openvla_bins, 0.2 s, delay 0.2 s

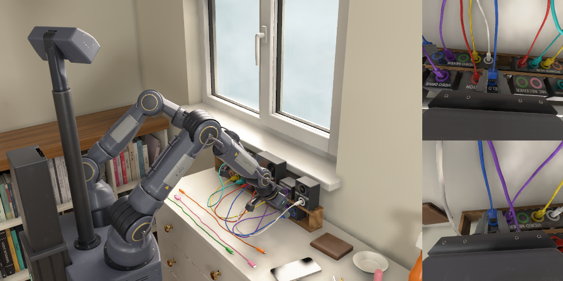R 265 264 1607, 49 64 59, -54 -31 78, 20. L 171 150 1719, 49 64 59, -54 -31 78, 20. Base. Camera 927, -4 -92 -39

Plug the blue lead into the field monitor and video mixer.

131 127 129 128 128 128 0 131 127 130 128 128 128 0 128 128 128
